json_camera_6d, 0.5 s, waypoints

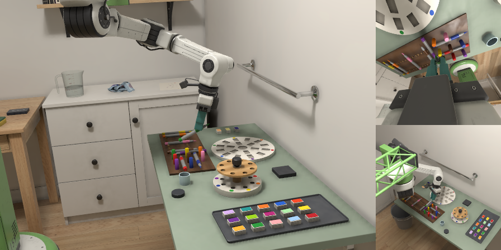R 40 2 1384, -22 92 34, -10 33 -94, 11. Base. Camera 1334, -5 -95 -32
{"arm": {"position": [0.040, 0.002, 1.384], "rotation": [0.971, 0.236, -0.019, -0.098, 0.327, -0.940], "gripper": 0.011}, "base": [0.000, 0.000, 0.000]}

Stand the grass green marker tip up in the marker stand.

{"arm": {"position": [0.074, -0.012, 1.254], "rotation": [0.906, -0.143, -0.400, -0.342, 0.312, -0.886], "gripper": 0.000}, "base": [0.000, 0.000, 0.000]}
